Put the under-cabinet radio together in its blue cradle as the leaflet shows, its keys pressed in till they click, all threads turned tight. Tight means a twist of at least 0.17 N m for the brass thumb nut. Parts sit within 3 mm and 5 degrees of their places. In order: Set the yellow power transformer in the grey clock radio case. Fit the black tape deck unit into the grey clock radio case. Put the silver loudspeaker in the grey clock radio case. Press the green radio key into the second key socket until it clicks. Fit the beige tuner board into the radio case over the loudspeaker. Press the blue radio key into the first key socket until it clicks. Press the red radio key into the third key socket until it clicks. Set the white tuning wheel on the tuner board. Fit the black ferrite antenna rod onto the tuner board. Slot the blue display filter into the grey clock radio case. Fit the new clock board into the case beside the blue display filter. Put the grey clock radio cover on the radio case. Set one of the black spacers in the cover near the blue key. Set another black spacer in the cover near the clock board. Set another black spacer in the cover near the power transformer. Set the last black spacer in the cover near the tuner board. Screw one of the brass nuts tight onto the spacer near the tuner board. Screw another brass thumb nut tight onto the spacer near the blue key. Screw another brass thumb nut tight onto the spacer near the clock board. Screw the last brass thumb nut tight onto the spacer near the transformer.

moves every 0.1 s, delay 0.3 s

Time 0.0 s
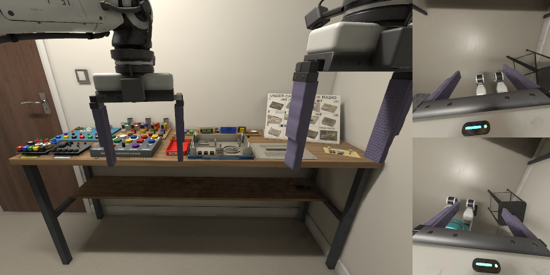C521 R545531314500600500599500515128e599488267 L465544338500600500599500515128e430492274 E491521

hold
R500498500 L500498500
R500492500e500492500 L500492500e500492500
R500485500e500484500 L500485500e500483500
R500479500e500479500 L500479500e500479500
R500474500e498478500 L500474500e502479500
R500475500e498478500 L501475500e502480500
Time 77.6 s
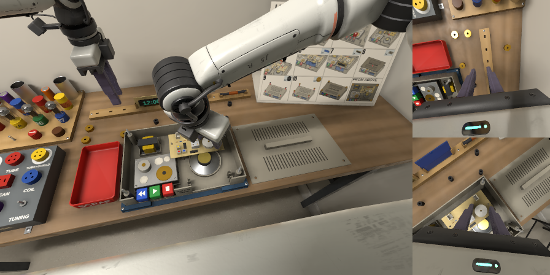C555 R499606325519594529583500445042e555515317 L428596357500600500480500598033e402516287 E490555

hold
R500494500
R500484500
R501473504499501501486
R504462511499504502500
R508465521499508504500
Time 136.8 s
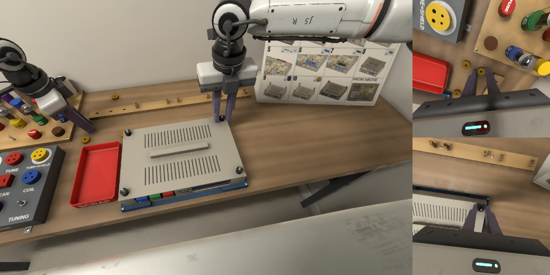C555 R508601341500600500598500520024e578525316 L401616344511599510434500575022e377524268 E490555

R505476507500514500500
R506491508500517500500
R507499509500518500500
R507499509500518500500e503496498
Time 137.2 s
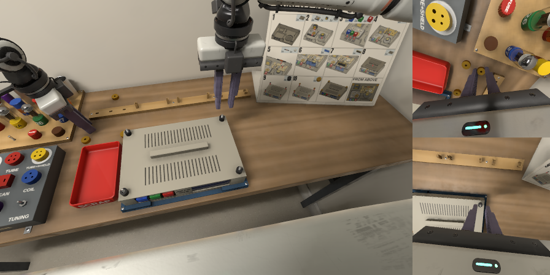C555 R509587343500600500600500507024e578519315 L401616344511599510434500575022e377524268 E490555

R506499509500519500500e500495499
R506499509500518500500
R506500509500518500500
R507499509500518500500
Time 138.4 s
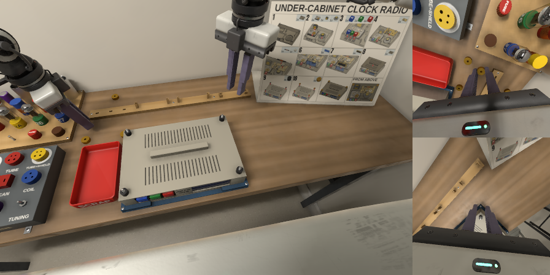C555 R517586355500600500573500432024e580518314 L403610344511599510435500576022e377522268 E490555

R506499509500518500500 L554493499499511500500e520493518
R506498510500518500500 L555494498499511500500e522494519
R506499509500518500500 L555493498500512500500e524494519
R506499509500518500500 L555493499500512500500e527495519
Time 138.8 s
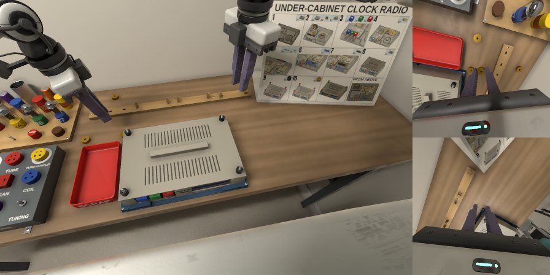C555 R520585359500600500551500414024e580518314 L424601343511599507447500585022e383515272 E490555

R506499509500518500500 L555493499500511499500e529496519
R506499509500518500500 L555493499500511499500
R507499509501518500500 L555494499500512499500
R507499509501518500500 L555493499500512500500
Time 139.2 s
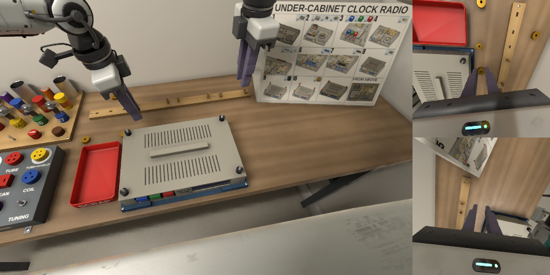C555 R523585364500600499521499402024e579517314 L452598343512599504465500594022e398512283 E490555

R507499509500518500500 L554493499500511500500
R506499509500518500500 L554493499500511499500
R506500509500519500500e497496500 L554493499501512499500
R506499509500519500500 L553493499501511499500
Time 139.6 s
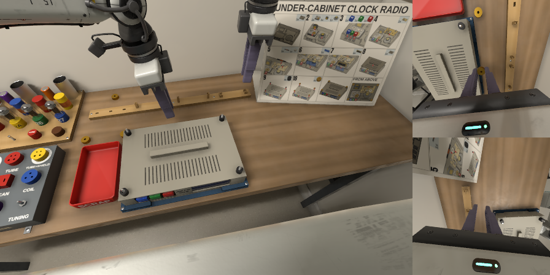C555 R526584368500600500493500400024e579517314 L476595342512599502482501598022e414512291 E490555

R507499510500518500500 L548494499500510499500
R506500509500518499500 L540496499500508499500
R506500509500518499500 L529501500501506499500
R506499509501518500500 L518505500501504499500
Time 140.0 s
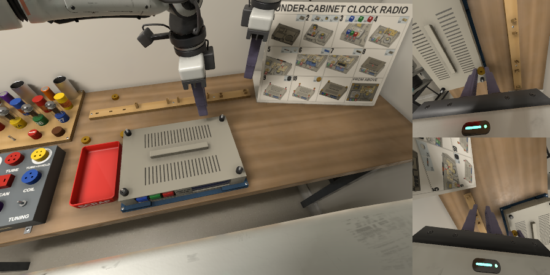C555 R529584371500600500468500405024e578516314 L497592342513599500497500600022e427514295 E490555

R507499509501518500500 L509506500
R507499510500518500500 L503504500
R506499509500518500500 L500502500500500500500
R506499509500518500500
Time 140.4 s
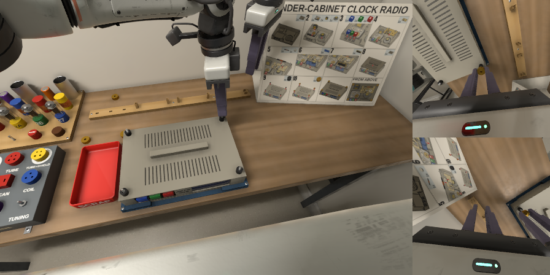C555 R532584376500600500440500420024e576517315 L508594341514599499506500600022e440517296 E490555

R506499509500518500500
R506499509500517500500
R505499508500515500500
R504499506500513500500
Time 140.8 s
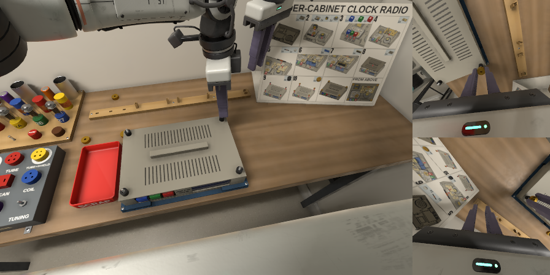C555 R535583380500600500420499440024e573517316 L508594341514599499506500600022e440517296 E490555

R504500505501510499500
R503500504501507499500
R501500502500504500500
R501500501500502500500
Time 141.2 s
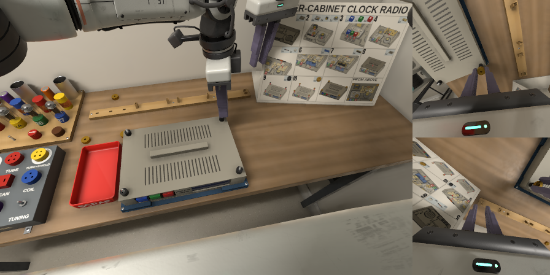C555 R537583383500600499410499456024e571518316 L508594341514599499506500600022e440517296 E490555

hold
R500500500
hold
hold
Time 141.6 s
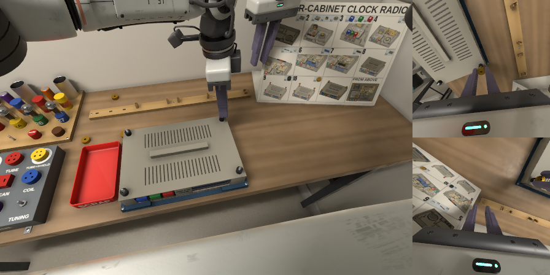C555 R537583383500600500408500461024e571518316 L508594341514599499506500600022e440517296 E490555

L499502500
L499504500
L500506500
L500506500
L500506500
L500506500
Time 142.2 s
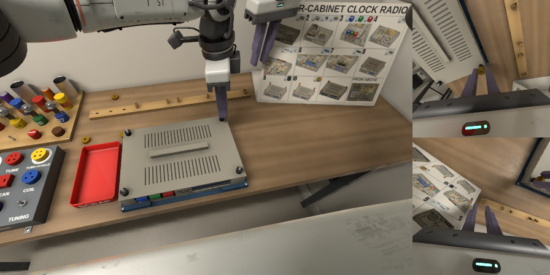C555 R537583383500600500408500461024e571518316 L508595341514599499506500600022e440518297 E490555

L500504500
hold
hold
R498500498500496500516 L500500500500500500510
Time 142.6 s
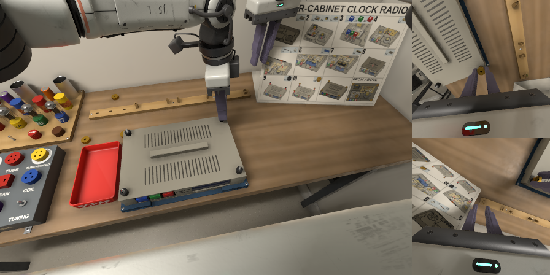C555 R537583383500600500408500461024e571518316 L508598341514599499506500600022e440519297 E490555

R496501495500492500500
R495502492500487500500
R494502490500483500500
R492502489500482500500
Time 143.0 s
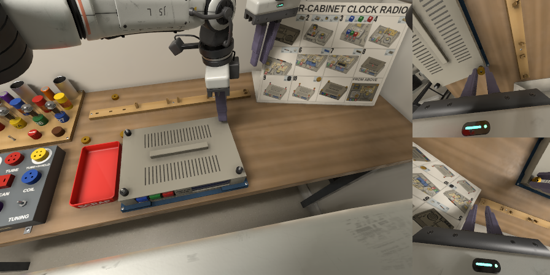C555 R537583383500600500410500457024e572518316 L508598341514599499506500600023e440519297 E490555

R492502488500482500500 L500498500
R492502488499481500500 L499489499e501490498
R492502489499481500500 L495478499500499500508
R492502489500481501500 L481475499499494501500
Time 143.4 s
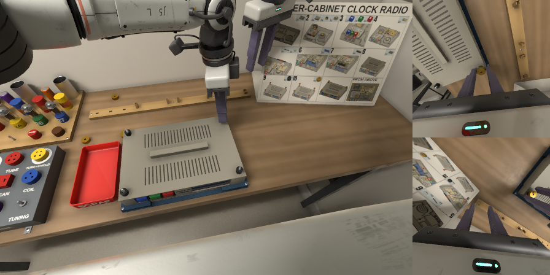C555 R534584378500600500423501436040e575517315 L508598341514599499506500600032e440519297 E490555

R492502488500481501500 L465478497498488502500
R491503488500481500500e503497499 L455489496498484502500
R491503489500482500500 L449500495498482502500
R492502489499482500500 L447505495498481502500
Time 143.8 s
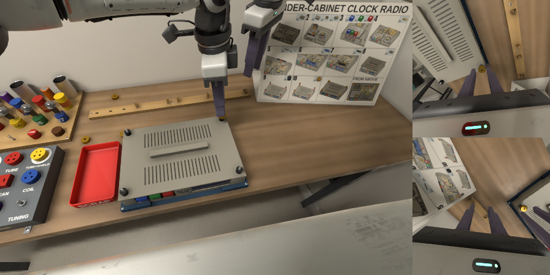C555 R530585373500600500445500416040e578517314 L502589341513599499499501600040e433511295 E490555

R493503488499481500500 L447505495497481502500
R492503488500481500500 L447505495497482503500
R492502489500481500500 L447506495498482503500
R492502489500481500500 L447505495498481503500e468494482
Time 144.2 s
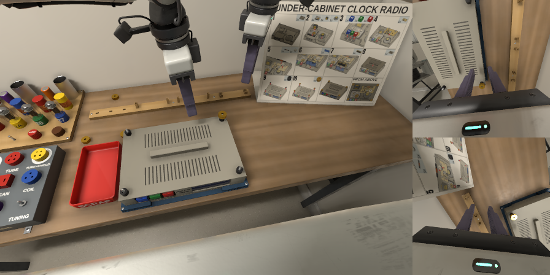C555 R526586368500600500472500404040e579517314 L480589339511599500471503596040e414508290 E490555

R492503489500482500500 L446505495498481502500e470494481
R492503488500482500500 L447505495499482502500
R492502488499481500500 L447505496499482503500
R492502489499481500500 L447505495499481503500
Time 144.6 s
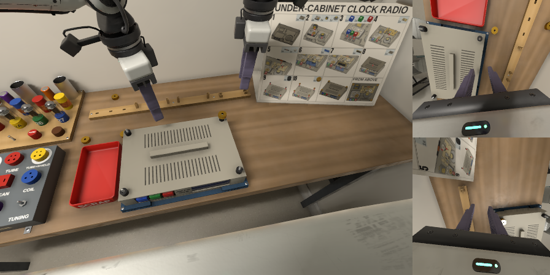C555 R523587363500600500501500400040e580517314 L456591337507600500445504583040e400506282 E490555

R492503489500482500500 L447505495499481503500
R492503488500482500500 L447505495499482502500
R492502489500481500500 L448506496499482502500e477511481
R492502489500481500500 L449510496499482503500
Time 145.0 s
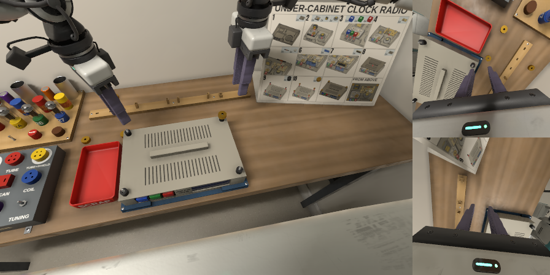C555 R519589358500600500530500405040e580518314 L432593334504600500423503564040e387507273 E490555

R492503488499481500500 L452515496500483503500e482515485
R492503488499481500500 L466523497500488502500e485520490
R492502489500482500500 L482530498500493501500
R492502489500482500500 L493529500
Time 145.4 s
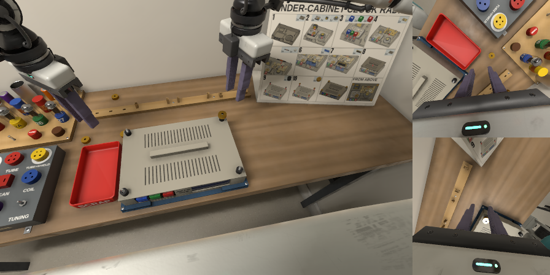C555 R516589353500600501553500415040e580519314 L412596332502600500410502543040e380510267 E490555

R492503489500481500500 L498522500
R492503489500481500500e498498500 L500513500
R492502489499482500500 L500505500
R494501490499484500500 L500501500
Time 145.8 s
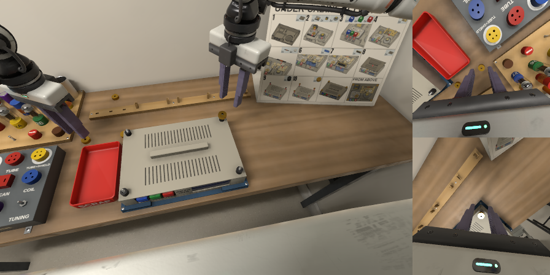C555 R512591348500600500577500437040e579520314 L402609331500600500405500531040e376519265 E490555

R495502491500487500500
R496502493500490500500
R496501496500492500500
R498501498500495500500
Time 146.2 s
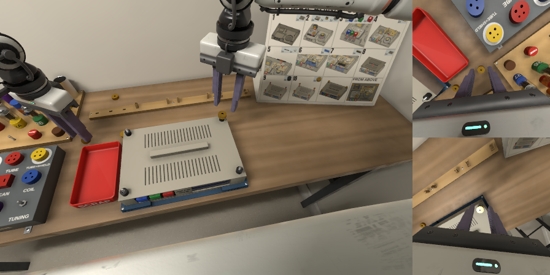C555 R509592343500600500591500459040e578519315 L402611332500600500405500532040e376520265 E490555

R499500499
L501500500
hold
R500500500
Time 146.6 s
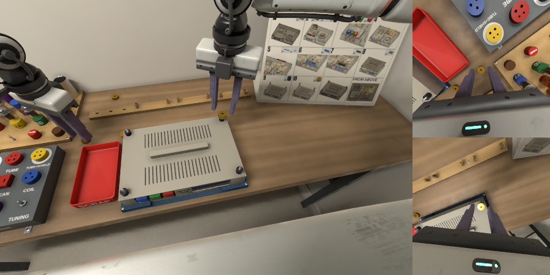C555 R508592341500600500595500469040e578520315 L402611332500600500405500532040e376520265 E490555

hold
R500501500 L500501500
R500506500 L500506500
R500512500 L499511501
R500515499 L499512501
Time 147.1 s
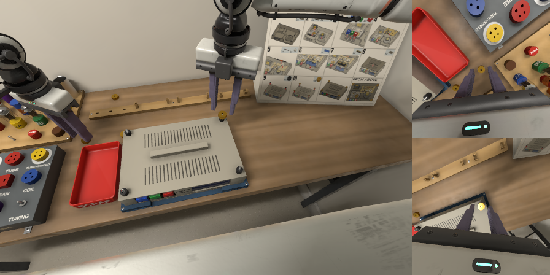C555 R508592341500600500595500469040e578520315 L402611332500600500405500532040e376520265 E490555

R500513499 L500511500
R500507500 L500507500
L500502500
hold
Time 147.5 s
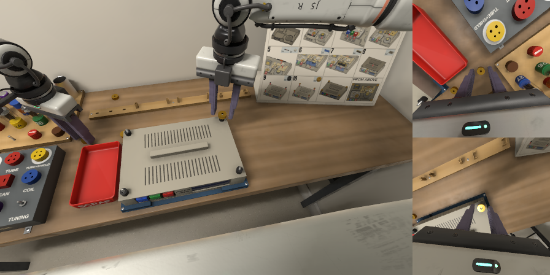C555 R508598341500600500595500469040e578522315 L402616332500600500405500531040e376522266 E490555

R500500500500500501460 L501500500500500500460
L500500500
hold
hold
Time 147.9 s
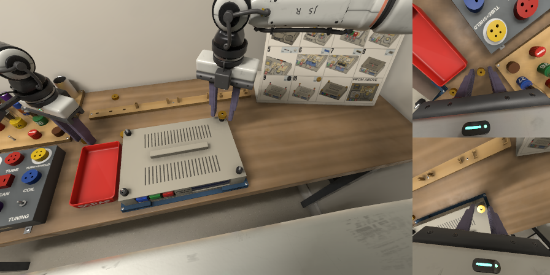C555 R508598341500600500595500469040e578522316 L402617332500600500405500532040e376522266 E490555

hold
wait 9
R500501500 L500488500
R500501500500503499500 L502475499500499500500
R500501500500521500500 L509466492500496500500
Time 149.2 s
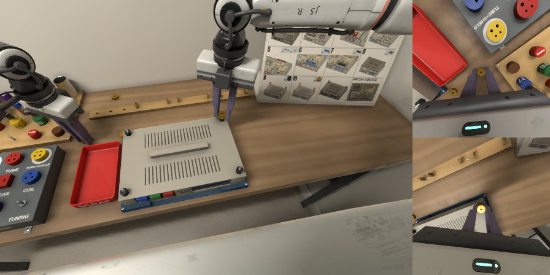C555 R508598341499600500595501469024e578523315 L402617332500600500405500532023e376522266 E490555

R500501500500541500500 L517463484500492500500e497479487
R501501500500550500500 L527471474500488500500
R501501500500551500500e499494499 L535484466499484500500
R501501500499551500500 L539491463499482500500
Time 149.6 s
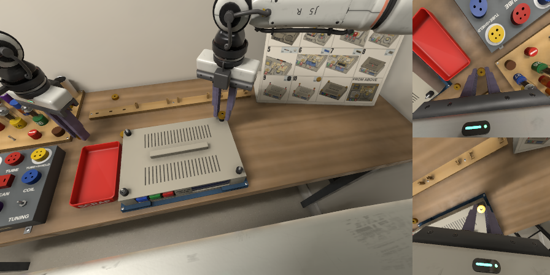C555 R508598341500600500586500448024e578522315 L405605329500600501404500527023e375515262 E490555

R501501500500551500500 L540491462499481499500
R501501499500551500500 L540491462499481499500
R501501499499551500500e498493499 L540492462499481499500e507484501
R501501499499551500500 L540492463499481500500
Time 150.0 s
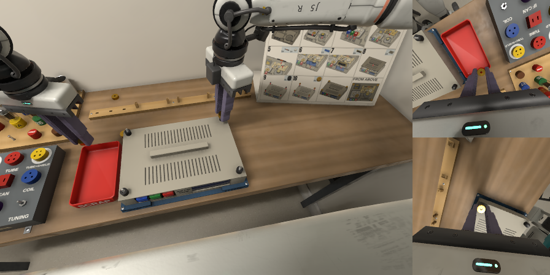C555 R507598341499600500524500403024e578520315 L420598315499600501400499503023e374510258 E490555

R501501499499551500500 L539492464499482500500
R501501499499551500500 L534493467499484499500
R501501498499551500500 L529495472499486499500
R501501498499551500500 L522500480499490499500
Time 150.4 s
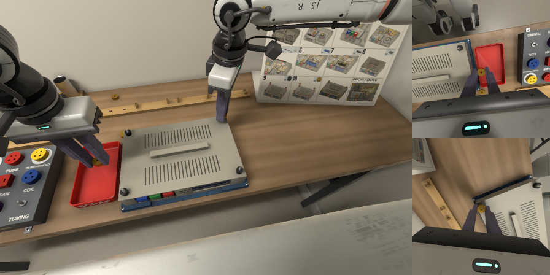C555 R507598342499600500458500409024e577518315 L435595300499600501403500478023e377504259 E490555

R500501498499550500500e496492499 L515504488500493499500
R500501498499550500500 L507505494
R500501498499551500500 L502504498
R500501498499551500500
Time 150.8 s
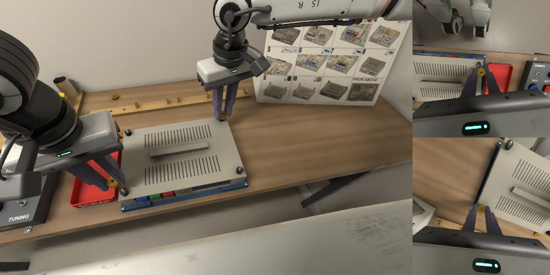C555 R508598342500600500403500475024e576515314 L449593287500600500410500457023e383499263 E490555

R499501498500551500500 L500501500
R499501498500551500500
R499501498499551500500e496491498
R499501498500551501500
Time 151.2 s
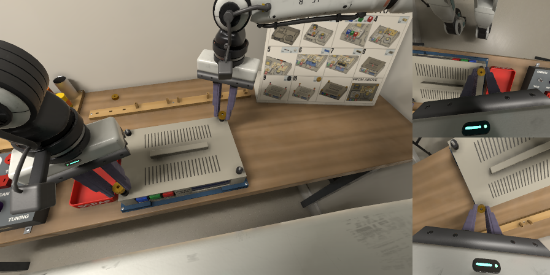C555 R508598342500600500413500550024e575512314 L450594286500600500411500455023e384499264 E490555

R499501499500547500510
R498501499499529500508
hold
R498501499500501501500
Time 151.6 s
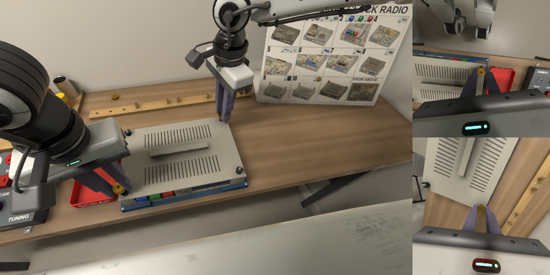C555 R508598341500600500465500594024e574509313 L450595286500600500411500455023e384499264 E490555

hold
hold
hold
hold
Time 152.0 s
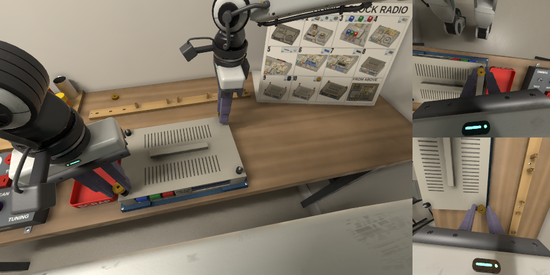C555 R508599341500600500490500600032e574509313 L450595286500600500410500455023e384499264 E490555

R500500500500478500500 L500502500
R500500500500456500500 L500504500
R500500500500449500500 L500505500
R500500501500449500500 L500506499
R500500500500449500500e502504501 L500507499e504500503
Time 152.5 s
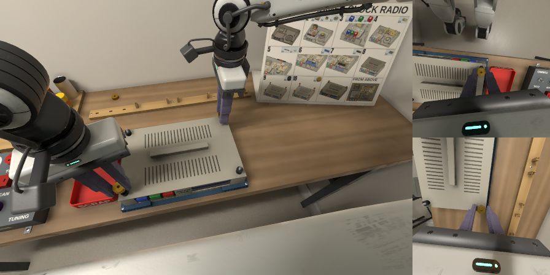C555 R508599341500600500467500594032e574510313 L450595286500600500410500455023e384500264 E490555

R500500500500453500500 L500506500
R500500500500471500500 L500504500
R500500500500490500500
hold
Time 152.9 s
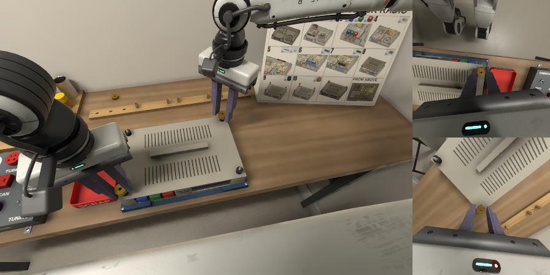C555 R508599341500600500411500545032e575513314 L450598286500600500410501455023e384500265 E490555

hold
R500500500500478500500 L499500500500523501500
R500500500500456500500 L499500500500546501500
R500500500500450500500 L500500500500553501500e498507503
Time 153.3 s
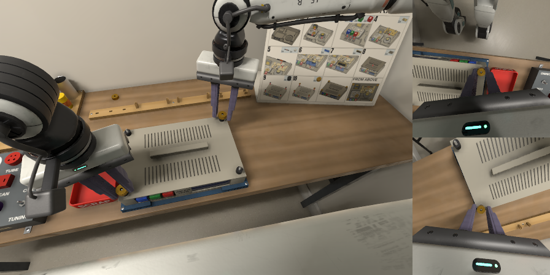C555 R508599341500600500404500529032e575513314 L450598286501600500411501455023e384500265 E490555

R500500500500449500500 L500500500500553500500
R500500500500449500500 L500500500500554500500e498506501
R500500500500449501500 L500500500500554501500
R501500500500449500500e502503500 L500500500500554500500
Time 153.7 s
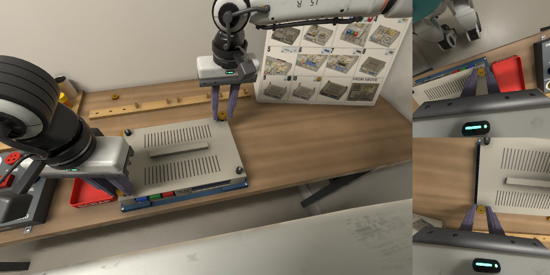C555 R508599341500600500405500468032e576516315 L450598286500600500402500519023e383504266 E490555

R500500500500449500500 L500500500500554500500
R499500500500448500500 L500500500500554500500e498505501
R500501500500449500500 L500500500500554500500
R500500500500449500500 L500500499500554500500
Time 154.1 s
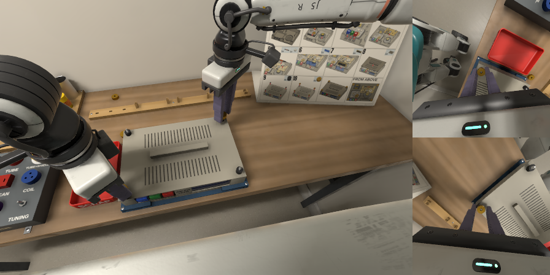C555 R508598341500600500456500410032e577518315 L450598286500600500447500585023e382507266 E490555

R500500500500449500500 L500500499499554500500e499504501
R501500500500449500500 L500500499499554500500
R500500500500449500500 L500500499500554500500
R500500500500449500500e500501500 L500500499500554500500e499504501
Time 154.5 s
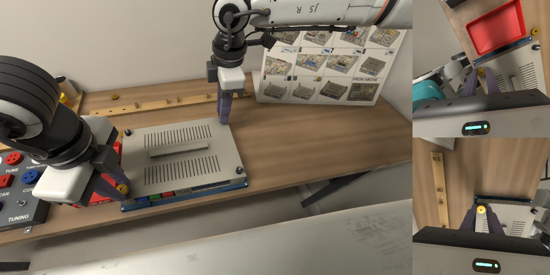C555 R508599341500600500532500405032e578521315 L450598286500600500527500596023e381509267 E490555

R500500499500449500500 L500500499499554500500
R500499499500448500500 L500500499499554500500
R500500500500448500500 L500500499500554500500e499504500
R500500500500449500500 L500500499500555500500
